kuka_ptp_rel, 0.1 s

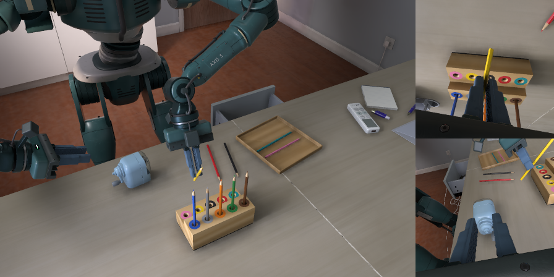R joints 51 60 -67 88 -41 70 -93, 427 -191 173, -15 90 -42, 99 16 -1, 22. L joints 89 20 -114 95 57 -62 84, 532 57 110, 46 0 -89, 7 100 3, 6. Torso joints 405. Base. Camera 1124 -171 762, -70 31 -65, 40 92 0

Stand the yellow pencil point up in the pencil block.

L: PTP_REL {A1 -0.61, A2 -0.88, A3 0.05, A4 -0.65, A5 -4.21, A6 0.08, A7 2.73}
L: GRIP(0.0)
